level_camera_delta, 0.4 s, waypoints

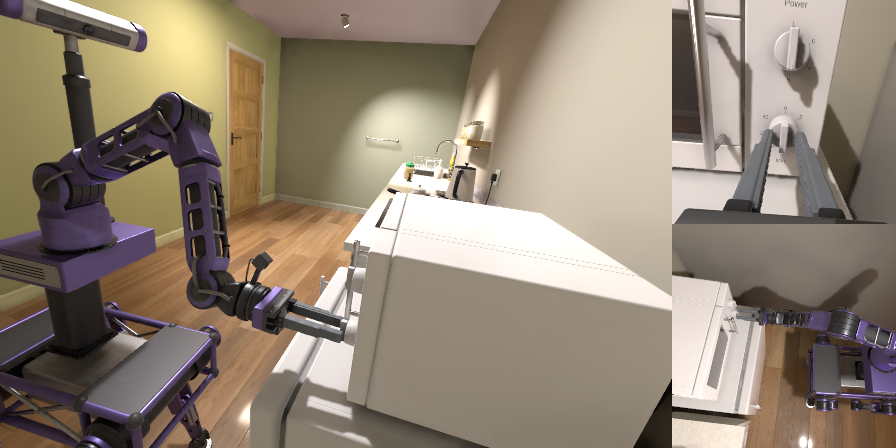R 36 317 422, 96 5 -27, -27 0 -96, 26. Camera 363, 3 30 95, 99 -10 0

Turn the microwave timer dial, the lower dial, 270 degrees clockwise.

R500500500500501500474
